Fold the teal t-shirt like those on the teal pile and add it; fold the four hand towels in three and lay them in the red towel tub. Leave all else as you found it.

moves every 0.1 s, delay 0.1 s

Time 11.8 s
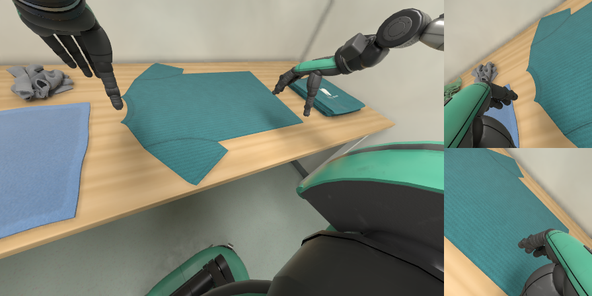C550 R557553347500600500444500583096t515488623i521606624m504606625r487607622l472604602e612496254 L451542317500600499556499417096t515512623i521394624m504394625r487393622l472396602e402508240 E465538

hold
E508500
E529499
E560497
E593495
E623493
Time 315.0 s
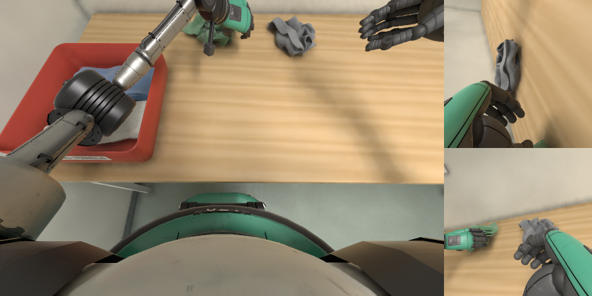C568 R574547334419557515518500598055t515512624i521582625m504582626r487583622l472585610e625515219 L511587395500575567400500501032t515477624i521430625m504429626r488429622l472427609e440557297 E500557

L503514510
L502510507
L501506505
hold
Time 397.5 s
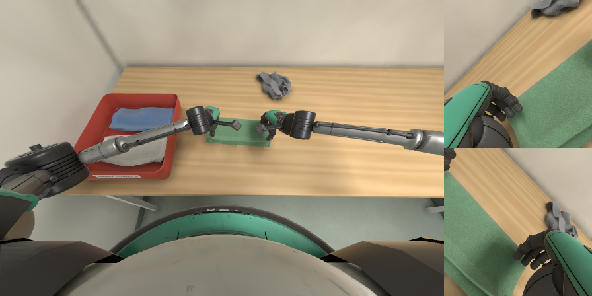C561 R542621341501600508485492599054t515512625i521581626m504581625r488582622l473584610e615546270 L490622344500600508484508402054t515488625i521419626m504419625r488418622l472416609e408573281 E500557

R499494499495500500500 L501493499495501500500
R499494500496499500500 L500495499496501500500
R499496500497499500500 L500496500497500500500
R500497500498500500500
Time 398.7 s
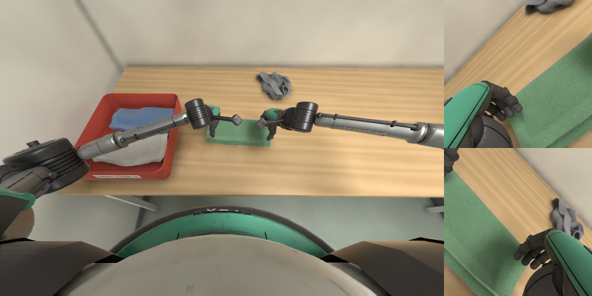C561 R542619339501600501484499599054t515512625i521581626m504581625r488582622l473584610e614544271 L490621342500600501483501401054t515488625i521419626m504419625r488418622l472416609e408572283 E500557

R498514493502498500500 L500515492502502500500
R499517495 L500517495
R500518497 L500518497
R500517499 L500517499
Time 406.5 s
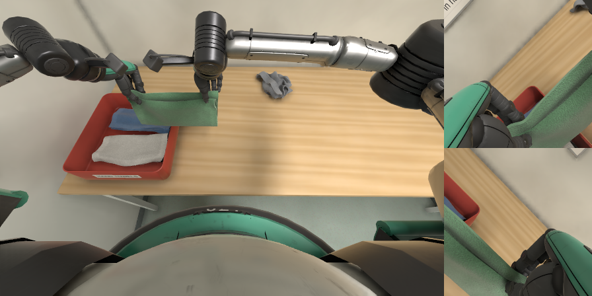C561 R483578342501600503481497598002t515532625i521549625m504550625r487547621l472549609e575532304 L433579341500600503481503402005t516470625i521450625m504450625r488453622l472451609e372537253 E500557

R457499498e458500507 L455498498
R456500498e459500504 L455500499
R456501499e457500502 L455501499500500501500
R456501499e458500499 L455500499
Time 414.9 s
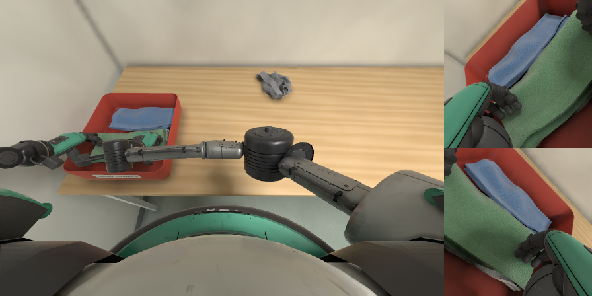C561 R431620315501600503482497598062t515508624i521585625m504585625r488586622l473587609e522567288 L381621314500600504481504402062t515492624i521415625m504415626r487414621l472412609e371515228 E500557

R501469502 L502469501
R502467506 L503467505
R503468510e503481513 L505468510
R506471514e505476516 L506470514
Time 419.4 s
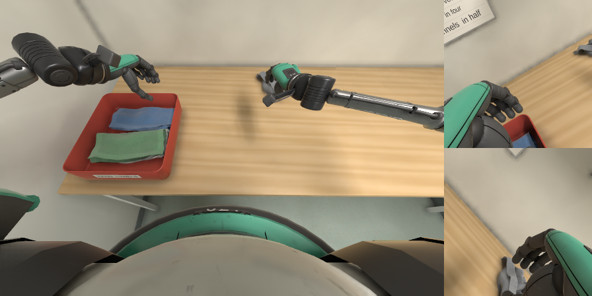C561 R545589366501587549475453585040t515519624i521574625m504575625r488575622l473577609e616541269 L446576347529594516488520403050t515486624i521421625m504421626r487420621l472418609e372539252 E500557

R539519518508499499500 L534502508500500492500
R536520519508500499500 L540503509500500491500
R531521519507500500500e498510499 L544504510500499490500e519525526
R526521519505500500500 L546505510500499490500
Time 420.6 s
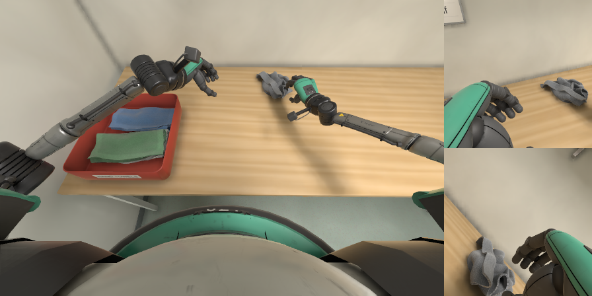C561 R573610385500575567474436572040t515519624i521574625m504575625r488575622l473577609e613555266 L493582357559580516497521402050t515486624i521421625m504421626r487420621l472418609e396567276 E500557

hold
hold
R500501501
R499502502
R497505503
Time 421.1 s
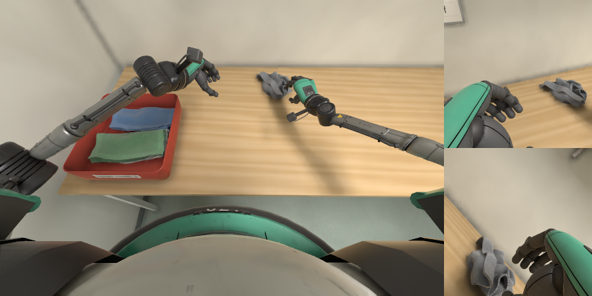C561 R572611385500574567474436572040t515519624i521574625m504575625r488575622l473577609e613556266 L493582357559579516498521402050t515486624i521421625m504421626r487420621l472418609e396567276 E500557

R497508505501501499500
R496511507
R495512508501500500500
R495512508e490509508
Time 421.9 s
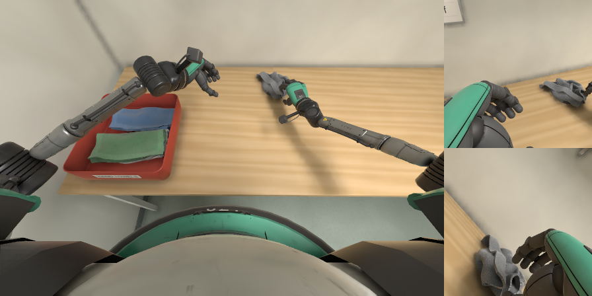C561 R569619391501572569474433570040t515519624i521574625m504575625r488575622l473577609e605564272 L493582357559580516498521402050t515486624i521421625m504421626r487420621l472418609e396567276 E500557

R495506512502500500500
R496503514
R496502514
R496501515
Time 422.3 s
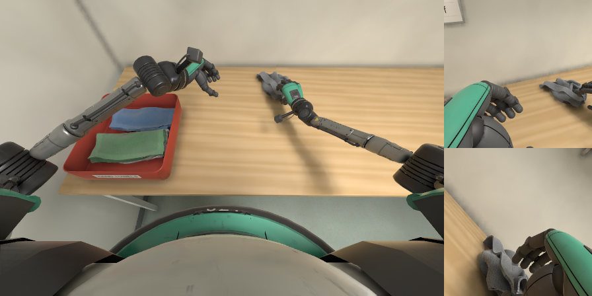C561 R567621396501571571474432569040t515519624i521574625m504575625r488575622l473577609e601566275 L493582357559580516498521402050t515486624i521421625m504421626r487420621l472418609e396567276 E500557

R496501515
R497500513
R498499511
R499499508
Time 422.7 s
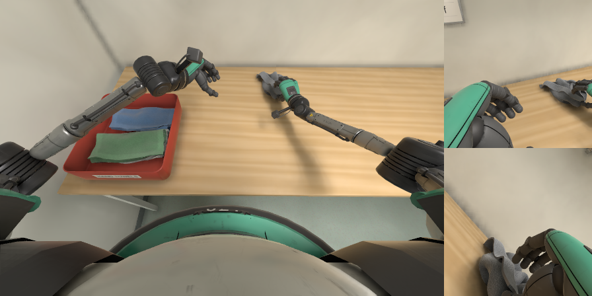C561 R566622402501571571474432569040t515519624i521574625m504575625r488575622l473577609e595567279 L493582357559580516498521402050t515486624i521421625m504421626r487420621l472418609e396567276 E500557

R499500505
hold
hold
hold
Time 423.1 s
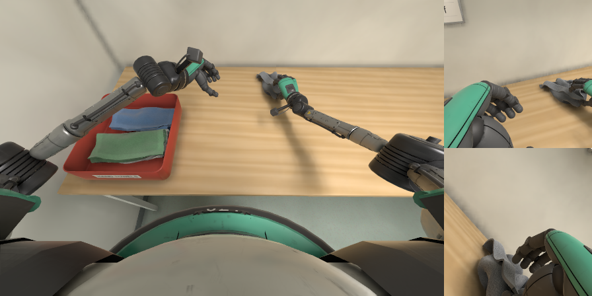C561 R565622405501571571474432568040t515519624i521574625m504575625r488575622l473577609e593567281 L493582357559579516498521402050t515486624i521421625m504421626r487420621l472418609e396567276 E500557

R501500502
R501500505
R500499508
R499499509
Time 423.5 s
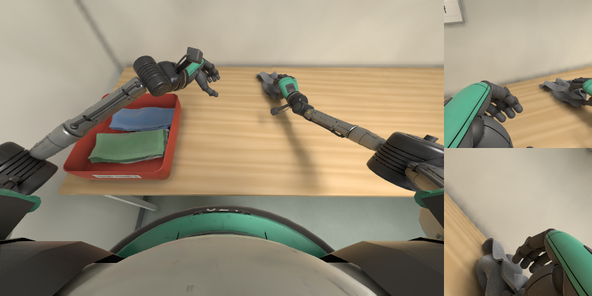C561 R566622406501571571474432568040t515519624i521574625m504575625r488575622l473577609e592567282 L493582357559579516498521402050t515486624i521421625m504421626r487420621l472418609e396567276 E500557

R500500508
R500500506
hold
hold
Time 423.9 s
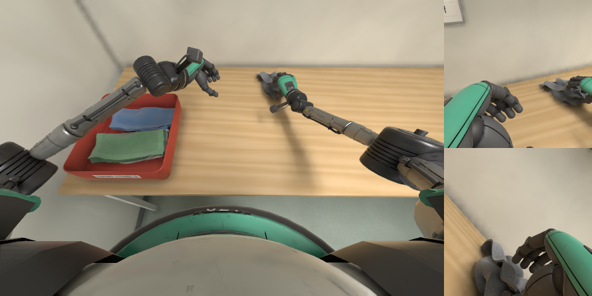C561 R565622409501571571474432568040t515519624i521574625m504575625r488575622l473577609e589567285 L493582357559579516498521402050t515486624i521421625m504421626r487420621l472418609e396567276 E500557

hold
R501500499t500504500i500495500m500496500r500495500l500496500
R501501499
R502501499t500504500i500495500m500496500r500495500l500496500
R502501498t500504500i500495500m500496500r500495500l500495500
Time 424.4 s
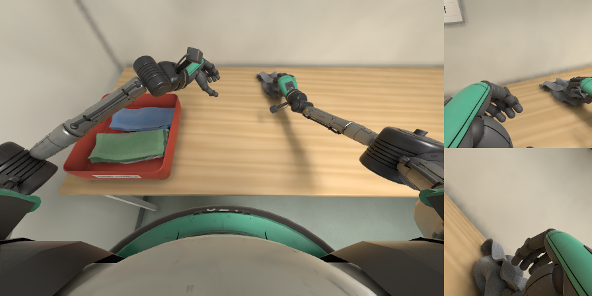C561 R566622409501571571474432568033t515522624i521570625m504571625r488571622l473574609e589567285 L493582357559579516498521402050t515486624i521421625m504421626r487420621l472418609e396567276 E500557

R502501498t500504500i500495500m500496500r500495500
R501502498t500504500i500495500m500496500r500495500l500495500
R501502498t500504500i500495500m500496500r500495500l500495500
R501501498t500504500i500495500m500496500r500495500l500495500
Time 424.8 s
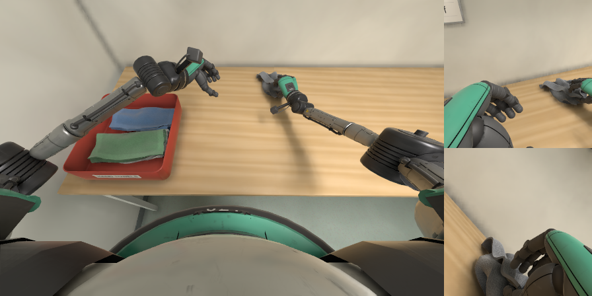C561 R566623408501571571474432568024t515526624i521564625m504566625r488565622l472568609e589567285 L493582357559579516498521402050t515486624i521421625m504421626r487420621l472418609e396567276 E500557

R502501498t499504500i500495500m500496500r500495500l500494500
Rt499504500i500494500m500496500r500495500l500494500
R501501498t500504500i500494500m500496500r500495500l500494500
R500501498t500505500i500494500m500495500r500495500l500494500
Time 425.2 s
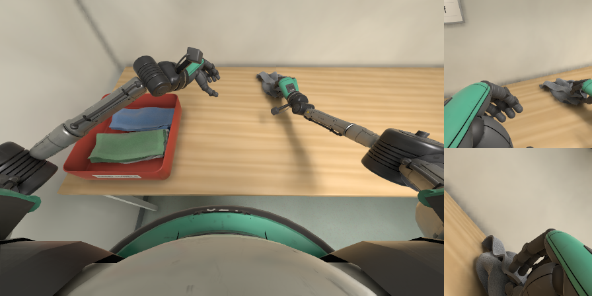C561 R567623408501571571474432568013t515531624i521557626m504561625r488558622l472561610e590567284 L493582357559579516498521402050t515486624i521421625m504421626r487420621l472418609e396567276 E500557

R500502498t500505500i500494500m500495500r500494500l500494500
R500501499t500505500i500494499m500495500r500494500l500494500
Rt500505500i500493498m500495500r500494500l501494500
Rt500506500m500495500r500495500l501495500
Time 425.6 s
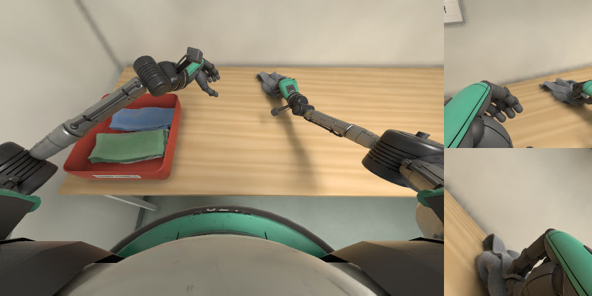C561 R567624407501571571474432568003t515535625i522551626m504555625r487550622l472552610e590567284 L493582357559579516498521402050t515486624i521421625m504421626r487420621l472418609e396567276 E500557

Rt500507500m500495500
Rt500503499m500494500
Rm500493499
Rt501511497i499496499m500497498
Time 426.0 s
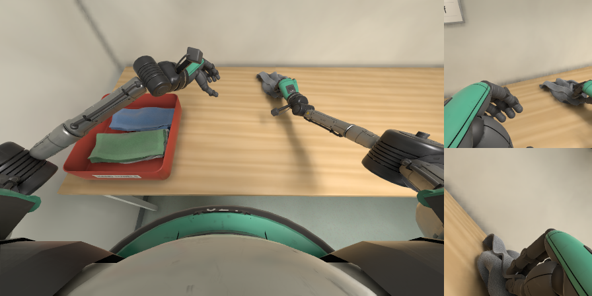C561 R567624407501571571474432568001t515534626i522550625m504551627r488547622l473549610e590567284 L493582357559579516498521402050t515486624i521421625m504421626r487420621l472418609e396567276 E500557

Rt501517495i498494498m500498497
Rt502523493i498492497m500497497
Ri498490496
hold
hold
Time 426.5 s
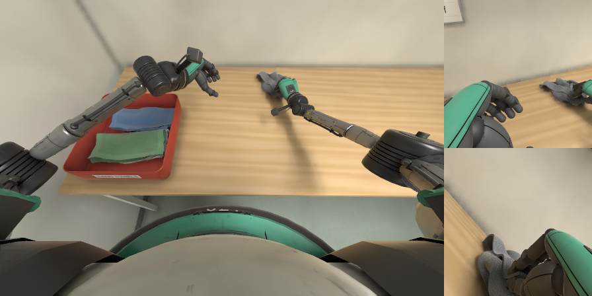C561 R567624407501571571474432568000t515538625i521552626m503552626r488547622l473549610e590567284 L493582357559579516498521402050t515486624i521421625m504421626r487420621l472418609e396567276 E500557

hold
R500497498
R500493496
R500490494i500489496
R500488493
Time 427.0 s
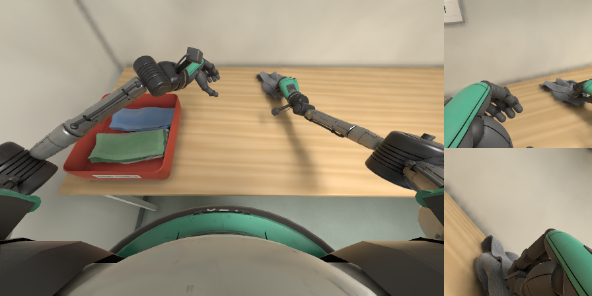C561 R567622406501571571474432568000t515538625i521552626m503552626r488547622l473549610e593567282 L493582357559579516498521402050t515486624i521421625m504421626r487420621l472418609e396567276 E500557

R500487493
R500486493
R500486492
R500487493
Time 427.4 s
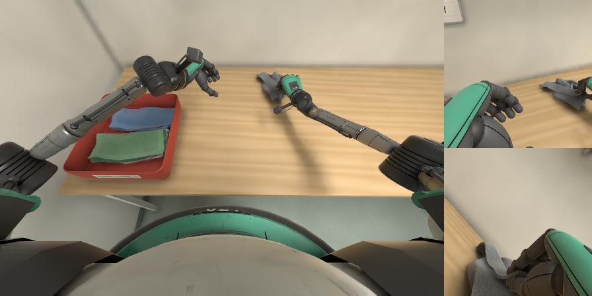C561 R567617403501571571474432569000t515538625i522552626m503552626r488547622l473549610e597566279 L493582357559579516498521402050t515486624i521421625m504421626r487420621l472418609e396567276 E500557

R500489494
R500492496
R500495497
R500498499
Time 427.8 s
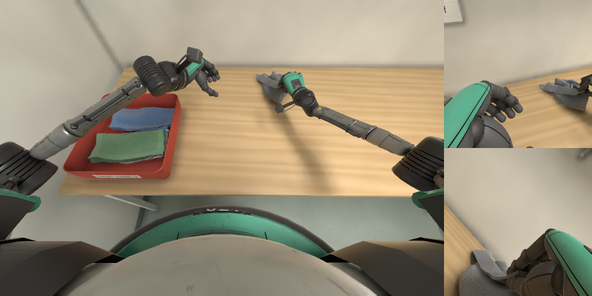C561 R567613401501571571474432568000t515538625i522552626m503552626r488547622l473549610e601564277 L493582357559579516498521402050t515486624i521421625m504421626r487420621l472418609e396567276 E500557

hold
hold
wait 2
R500497499499500501500
R500493498498500502500
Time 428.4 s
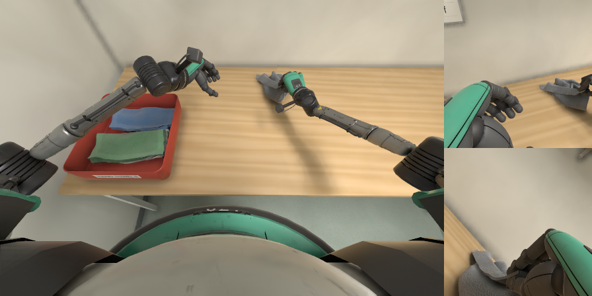C561 R567613401501571571474432569000t515538625i522552626m503552626r488547622l473549610e601564277 L493582357559579516498521402050t515486624i521421625m504421626r487420621l472418609e396567276 E500557

R500485495497500503500
R499479493495500505500
R498474491494500506500m501495498
R497471490494500506500
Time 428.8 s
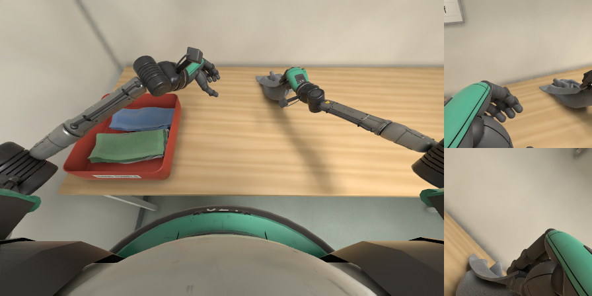C561 R567606398497575566478435572000t515538625i522552626m503552626r488547622l473549610e605559276 L493582357559579516498521402050t515486624i521421625m504421626r487420621l472418609e396567276 E500557

R496471489494499506500
R496471489493499506500e513467499
R496471489493500506500e512467497
R496471489494500506500e510470496
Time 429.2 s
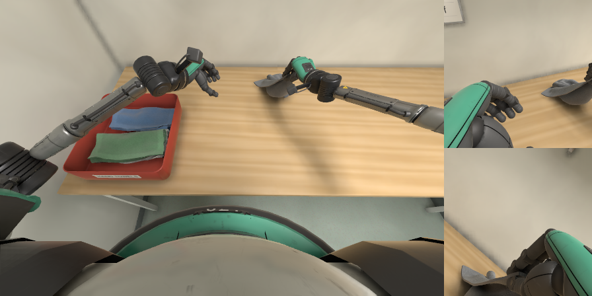C561 R565593393489580559484440579000t515538625i522552626m504552626r488547622l473549610e612543274 L493582357559579516498521402050t515486624i521421625m504421626r487420621l472418609e396567276 E500557

R495472489494500506500
R495471489494500506500
R494471489494499507500
R493471489493498507500
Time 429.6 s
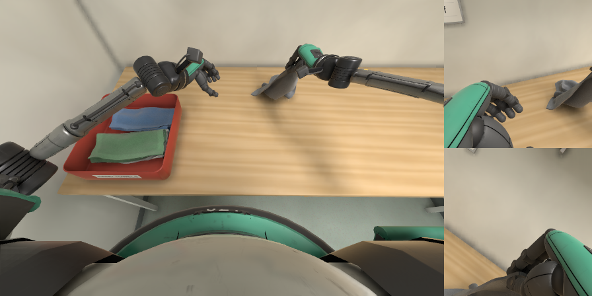C561 R562582388481584552488446583000t515538625i522552626m504551626r488547622l473549610e616533272 L493582357559579516498521402050t515486624i521421625m504421626r487420621l472418609e396567276 E500557

R493471489493498507500
R493472489494499506500
R492473488494499506500
R492472488494498506500
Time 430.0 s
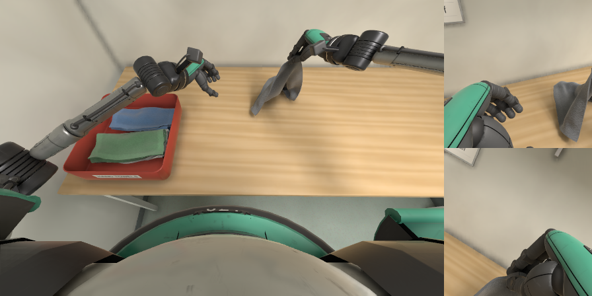C561 R559572383474586545491452587000t515538625i522552626m504551626r488547622l473549610e617525270 L493582357559579516498521402050t515486624i521421625m504421626r487420621l472418609e396567276 E500557

R491472489494498506500e500478494
R490473489494499506500e500480494
R490473489494499506500e501485493
R490475488494499505500e502495494
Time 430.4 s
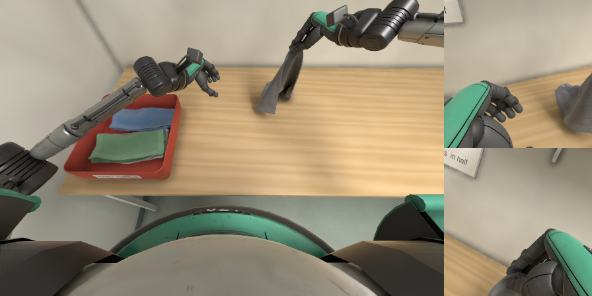C561 R555560378466586537493459591000t515538625i522552626m504551626r488547622l473549610e618517267 L493582357559579516498521402050t515486624i521421625m504421626r487420621l472418609e396567276 E500557

R490472488495499505500
R490474488495499505500
R491476489495498505500
R492479491496498504500
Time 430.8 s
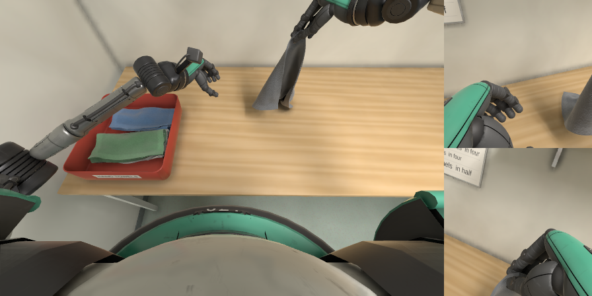C561 R551550373459586530494465593000t515538625i522552626m504551626r488547622l473549610e618515265 L493582357559580516498521402050t515486624i521421625m504421626r487420621l472418609e396567276 E500557

R494485494497499503500
R496491496
R499495498
hold
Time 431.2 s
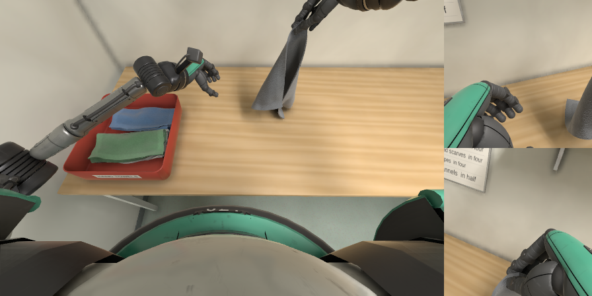C561 R549544370456586526494468595000t515538625i522552626m504551626r488547622l473549610e619514264 L493582357559579516498521402050t515486624i521421625m504421626r487420621l472418609e396567276 E500557

hold
R500500500
hold
hold
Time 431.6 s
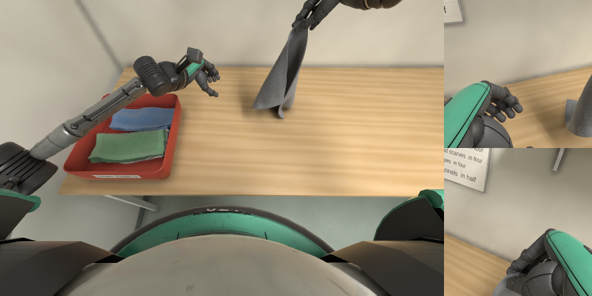C561 R549544370456586526494468595000t515538625i522552626m504551626r488547622l473549610e619514264 L493582357559579516498521402050t515486624i521421625m504421626r487420621l472418609e396567276 E500557

hold
hold
hold
hold
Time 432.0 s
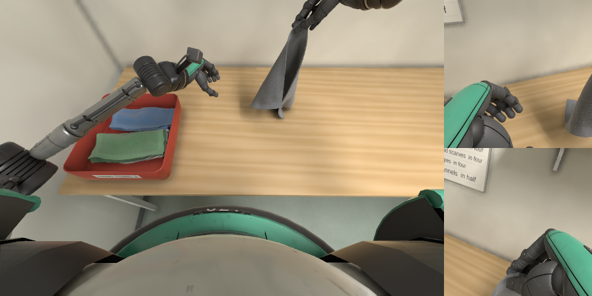C561 R549544370456586526494468595000t515538625i522552626m504551626r488547622l473549610e619514264 L493582357559579516498521402050t515486624i521421625m504421626r487420621l472418609e396567276 E500557

hold
hold
hold
hold
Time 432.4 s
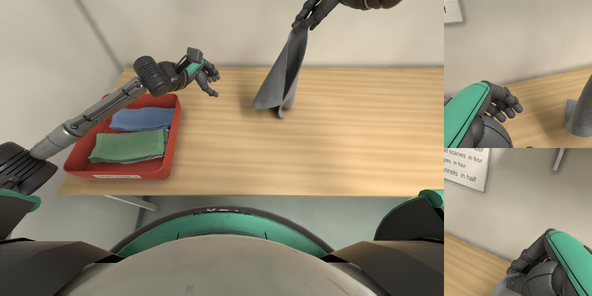C561 R549544370456586526494468595000t515538625i522552626m504551626r488547622l473549610e619514264 L493582357559579516498521402050t515486624i521421625m504421626r487420621l472418609e396567276 E500557

hold
hold
hold
hold
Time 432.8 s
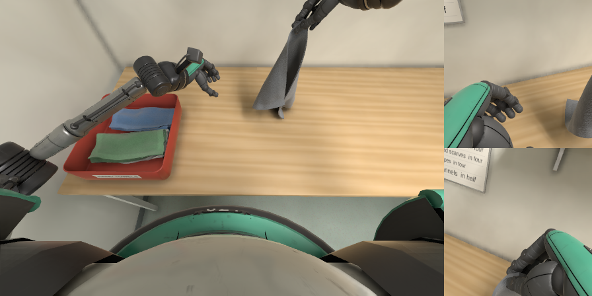C561 R549544370456586526494468595000t515538625i522552626m504551626r488547622l473549610e619514264 L493582357559579516498521402050t515486624i521421625m504421626r487420621l472418609e396567276 E500557

hold
hold
hold
hold
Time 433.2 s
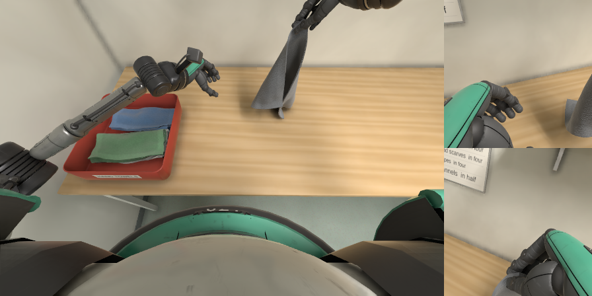C561 R549544370456586526494468595000t515538625i522552626m504551626r488547622l473549610e619514264 L493582357559579516498521402050t515486624i521421625m504421626r487420621l472418609e396567276 E500557

hold
hold
hold
hold
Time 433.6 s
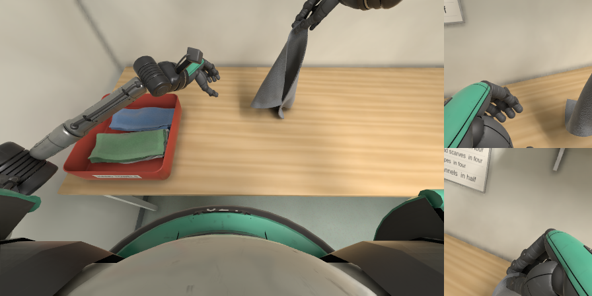C561 R549544370456586526494468595000t515538625i522552626m504551626r488547622l473549610e619514264 L493582357559579516498521402050t515486624i521421625m504421626r487420621l472418609e396567276 E500557

hold
hold
hold
hold
